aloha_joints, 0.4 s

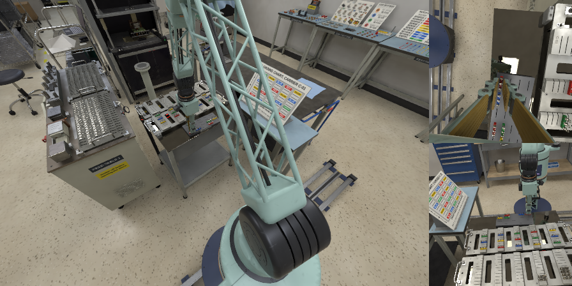R joints 10 47 113 0 21 81, 732 -122 51, 0 0 -100, 100 0 0, 13. Torso joints 147. Camera 43 167 795, 53 -36 -77, -56 -83 0
[0.171, 0.813, 1.964, -0.008, 0.364, 1.409, 0.07, 0.147]

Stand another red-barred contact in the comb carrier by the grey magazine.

[0.171, 0.814, 1.963, -0.008, 0.365, 1.409, 0.01, 0.147]
